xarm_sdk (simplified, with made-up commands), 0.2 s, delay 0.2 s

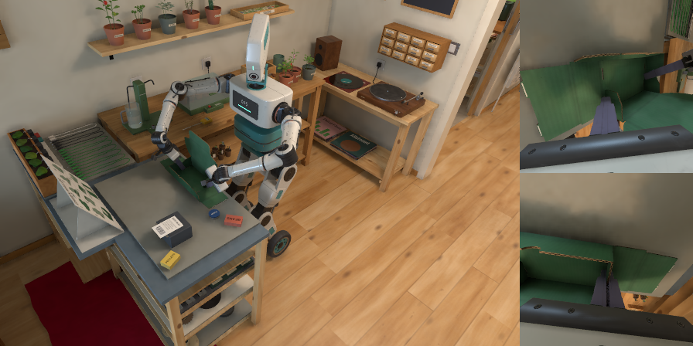R 471 -138 31, -41 1 -91, -2 -100 0, 3. L 451 86 42, -11 -64 -76, 6 -77 64, 0. Base. Camera 1265 1284 1307, -54 -55 -63, -74 67 5
right.set_servo_cartesian([471.1, -137.8, 30.6, -179.8, 24.4, -1.2])
right.set_gripper_position(17)
left.set_servo_cartesian([451.2, 85.5, 41.5, 140.1, 7.1, -1.5])
left.set_gripper_position(0)
base.move(0.0, 0.0, 0.0)

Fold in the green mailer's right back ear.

right.set_servo_cartesian([468.5, -138.5, 19.5, -179.8, 24.8, -1.1])
right.set_gripper_position(21)
left.set_servo_cartesian([434.9, 43.0, 40.6, 140.0, 10.9, -1.1])
